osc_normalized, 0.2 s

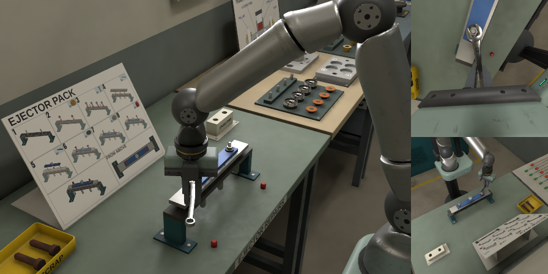R 474 115 138, -1 -1 -100, -88 -47 1, 13. Camera 10 841 795, 44 -74 -50, -86 -52 1

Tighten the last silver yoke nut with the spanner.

[0.015, 0.007, 0.000, 0.003, 0.006, -0.050, 1.00]
